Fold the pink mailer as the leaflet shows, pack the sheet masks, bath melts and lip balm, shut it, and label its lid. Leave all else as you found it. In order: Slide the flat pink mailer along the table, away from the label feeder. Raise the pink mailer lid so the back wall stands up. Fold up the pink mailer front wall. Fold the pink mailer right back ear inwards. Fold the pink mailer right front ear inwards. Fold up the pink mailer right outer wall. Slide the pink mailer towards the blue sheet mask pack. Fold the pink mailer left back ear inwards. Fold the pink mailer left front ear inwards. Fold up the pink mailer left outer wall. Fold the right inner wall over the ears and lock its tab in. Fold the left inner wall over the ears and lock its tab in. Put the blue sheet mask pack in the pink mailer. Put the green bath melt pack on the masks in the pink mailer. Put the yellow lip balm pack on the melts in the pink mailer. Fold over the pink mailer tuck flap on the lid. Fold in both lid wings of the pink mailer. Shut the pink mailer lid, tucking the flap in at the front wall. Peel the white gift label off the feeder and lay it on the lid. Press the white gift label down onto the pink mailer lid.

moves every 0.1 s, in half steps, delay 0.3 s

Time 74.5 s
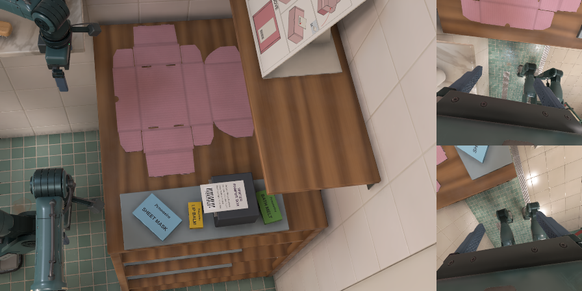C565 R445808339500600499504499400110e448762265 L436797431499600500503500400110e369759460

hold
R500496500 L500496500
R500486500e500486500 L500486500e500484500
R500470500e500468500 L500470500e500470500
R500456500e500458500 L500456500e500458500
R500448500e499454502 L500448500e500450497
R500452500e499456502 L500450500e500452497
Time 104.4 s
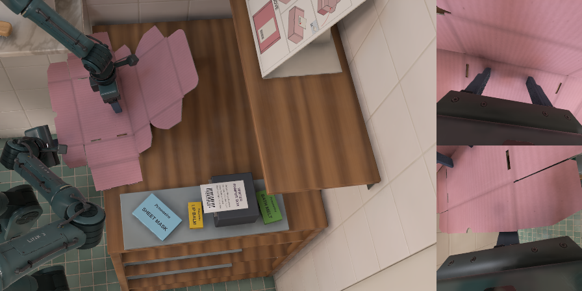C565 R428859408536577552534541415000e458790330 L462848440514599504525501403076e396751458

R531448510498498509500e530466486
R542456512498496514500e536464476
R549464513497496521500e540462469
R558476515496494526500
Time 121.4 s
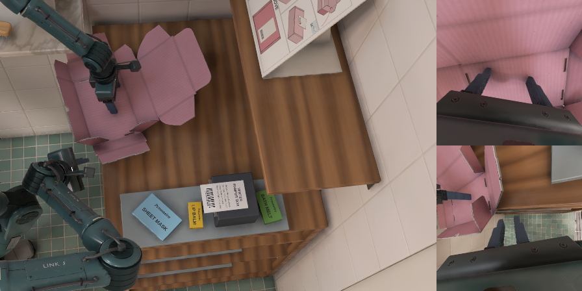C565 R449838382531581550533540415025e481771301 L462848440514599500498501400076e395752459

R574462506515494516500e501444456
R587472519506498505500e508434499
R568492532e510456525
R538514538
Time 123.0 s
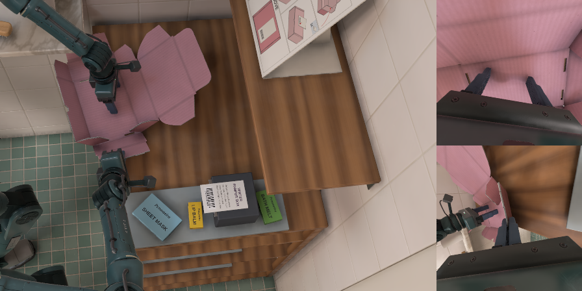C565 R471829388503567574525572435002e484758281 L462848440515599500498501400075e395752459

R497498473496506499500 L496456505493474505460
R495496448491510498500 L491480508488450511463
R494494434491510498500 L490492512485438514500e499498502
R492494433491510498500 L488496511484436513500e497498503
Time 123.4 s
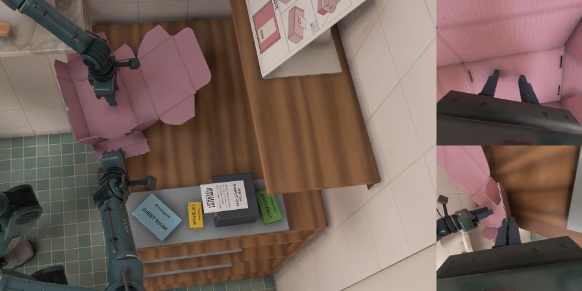C565 R471829388502567574525572435002e484758281 L461845440514599500497500400041e393750460

R492494433491510498500 L490494512484436513500e497500503
R492496435491510498500 L490496512487436512500e495502503
R494496434491510498500e485488450 L491500511487438512500e497504503
R494496437491510498500e485486453 L492512509485442511500
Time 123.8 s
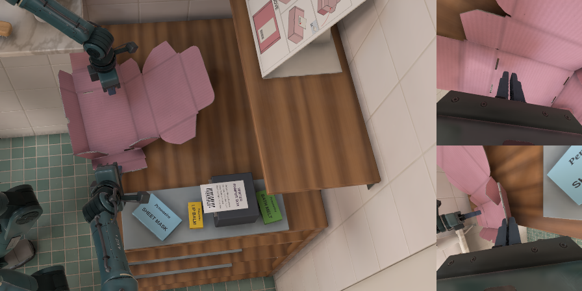C565 R470828375509571569520567429002e482758270 L459840442507600494539492408001e392749461

R495496448491508498500 L494530510488452508500
R494498464493506499500 L497540510492462506500
R498498480 L500530506495478503500
hold
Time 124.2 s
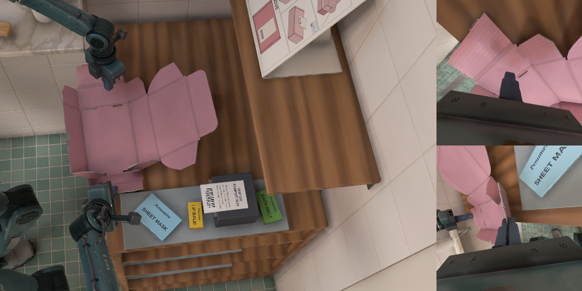C565 R468826361515575564516562423002e479756259 L457841444502599486576489436000e391750461

hold
hold
hold
hold
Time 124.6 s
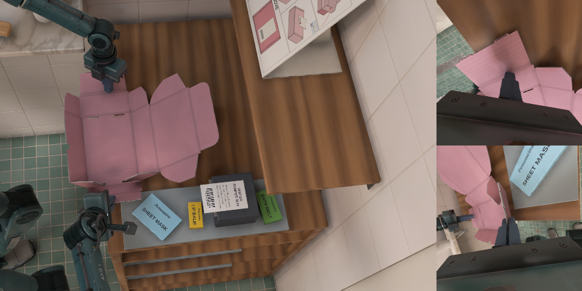C565 R468826356517577561514560421002e477755255 L457847445502598482587489452000e391754461

hold
hold
hold
R500500500500500500524
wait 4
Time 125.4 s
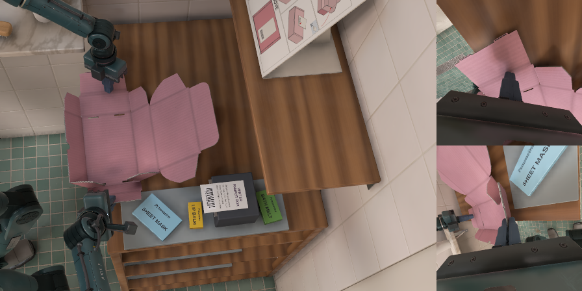C565 R468826356517577561514560421002e478755256 L457846445503598482587489451000e391754461

hold
R497492495500500500504
R493480489498500499500
R487464484493500499540
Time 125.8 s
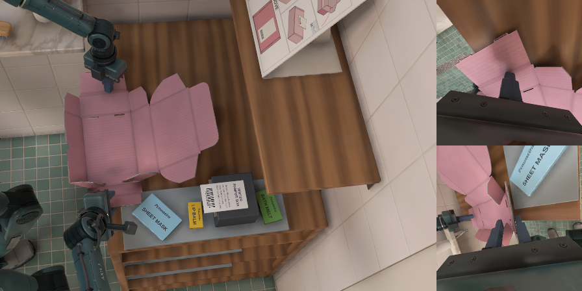C565 R468826356517577561514560421026e478755256 L457846445503598482587489451000e391754461

R480448483487498500540
R474452499476496500540e519438540
R472472526463494503537e536432605
R474490549455492503500e538436646
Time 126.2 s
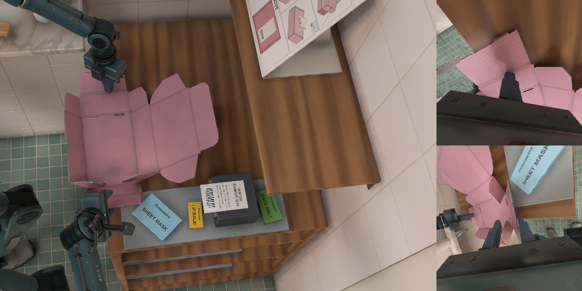C565 R466822354518578560515558420039e477752254 L457846445503598482587489451000e391754461

R478500560455492503500e523448657
R488508569461496503500
R509516579470500501500
R522526588476500500500
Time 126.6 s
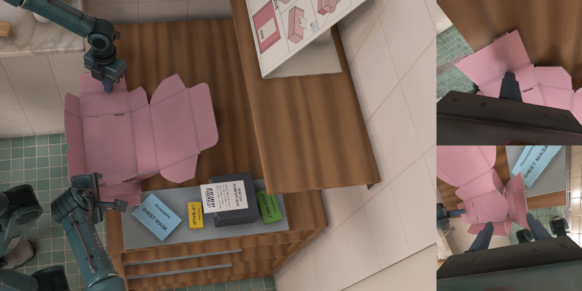C565 R461815358515591540518537409075e483739272 L457846445503598482587489451000e391754461

R530532591479500500500
R529536586480502499500
R527544576480502499500
R520560554487502500500e473542574
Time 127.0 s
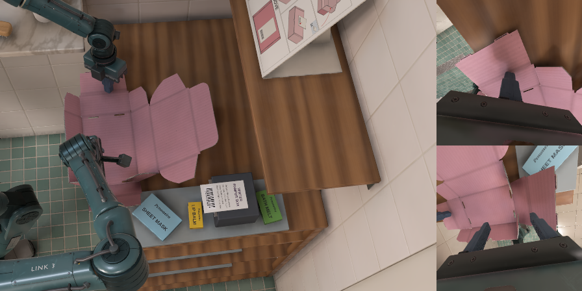C565 R462819374513598517519514403085e483736301 L457846445503598482587489451000e391754461

R512582529496500499500e482550545
R507592511e489554522
R503588500e492556512
R500572497e493546508
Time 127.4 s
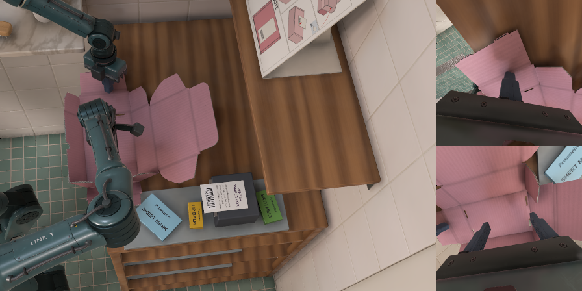C565 R467828390513599502518500402085e477744322 L457846445503598482587489451000e391754461

R498554496e493532508
R498532499
R498518499
hold
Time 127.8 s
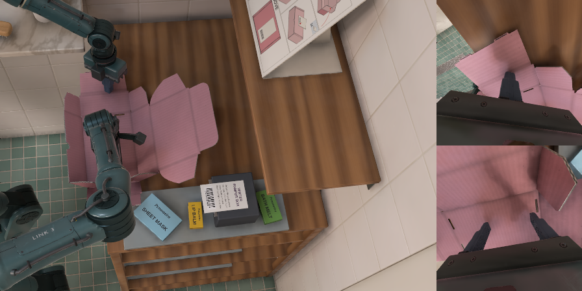C565 R468846391513599502518500402085e475756326 L457847445503598482587489451000e391754461

hold
hold
R498520499 L544496514497480497500
L589490529491460495500
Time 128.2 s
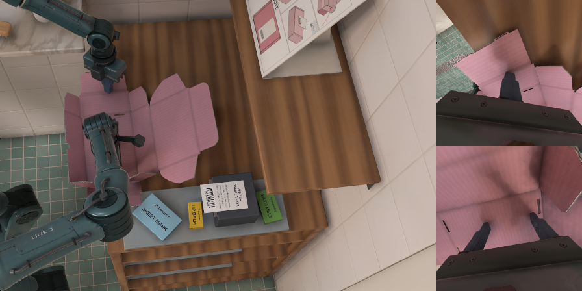C565 R467848391514599502518500402085e474757326 L457846445503598482586489451000e391754461

R498522499 L608490534490452494500
L603492530490454494500e565528455
L589496513485462495500e564528450
L567504492479474497500e551536449
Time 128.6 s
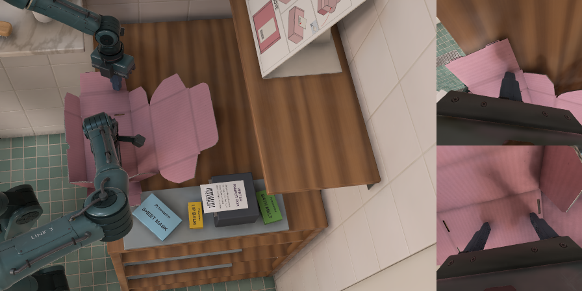C565 R467848391514599502518500402085e474757326 L466845448507598481592486464000e396756458

L543512466472488499500
L519516450469498500500
L488512468477500499500
L463504494487502497500
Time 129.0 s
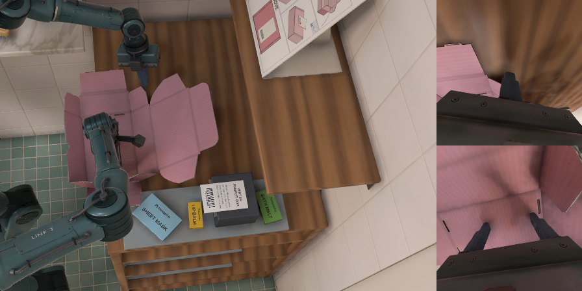C565 R467848391514599502518500402085e474757326 L484844450516595473598481492000e408763448

L449488501490508494500
L449474488490514487500
L456472475492514475500
L466470463497512463500
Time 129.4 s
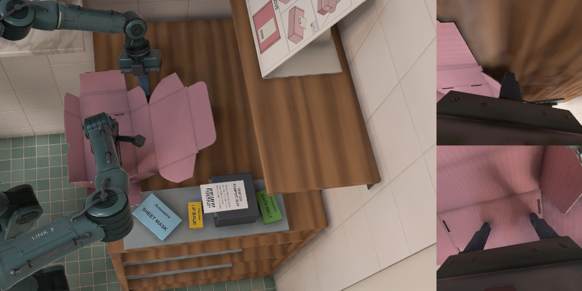C565 R467848391514599502519500402085e474757326 L483845444518589458598479496000e407768448

L474476451509514465500
L481484442518514470500e452474525
L495498438e488480508
L507512440497502500500e519498493
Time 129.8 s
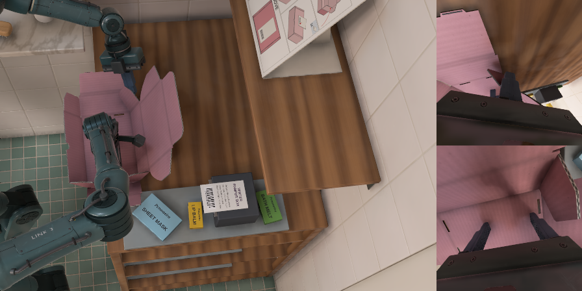C565 R467848391514599502519500402085e474757326 L474839439529583451592462489000e390764460

L520522452480496523500
L530526468472490539500
L526518482477492533500
L512510492488496516500
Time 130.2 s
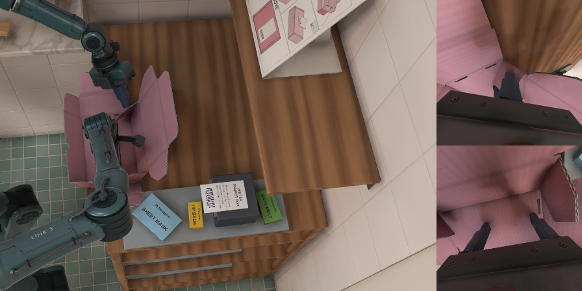C565 R467848391514599502519500402085e474757326 L472838426536581455585451481000e386761462

L496498505506506490500
L485488514520516470500
L483482538527522465500
L488478561530528471500e465472523
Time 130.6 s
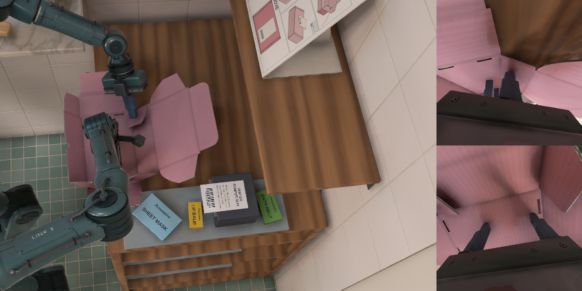C565 R467848391514599502519500402085e474757326 L477841422523580445594467491000e396766456

L491480563528532482500
L487478552525536492500
L467470529531542498500
L447458507539548497500
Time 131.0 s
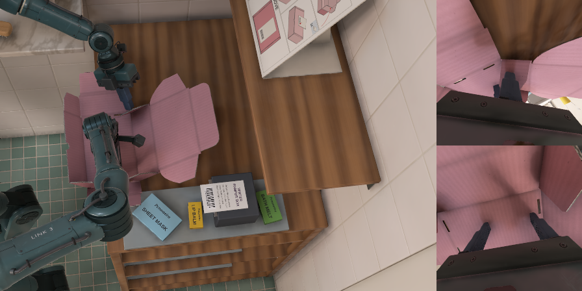C565 R467848391514599502519500402085e474757326 L473838429532583455582452470000e388761462

L434454497544550495500
L430460495544548495500
L421478493537542497500e449460514
L411494490530534496500e439474513
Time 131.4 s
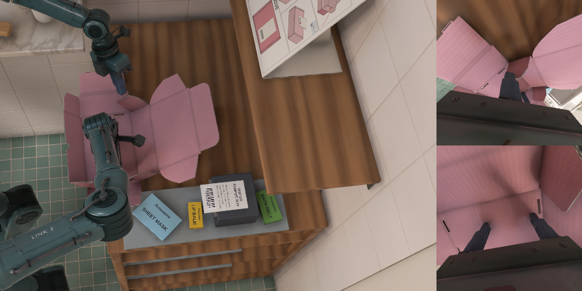C565 R467848391514599502519500402085e474757326 L466830435525591467565459436000e384754464

L401510486525528495500e429488513
L395520487524526497500
L393524487522526495500
L398530487521524494500
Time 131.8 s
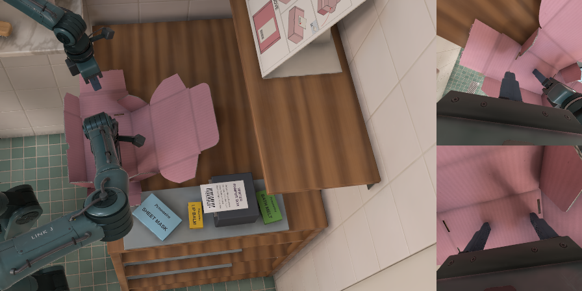C565 R467848391514599502519500402085e474757326 L449824434521597486540478411000e372746467

L426554492513516488500
L460576500507508480500
L496584507507502480500
L528570511510500482500
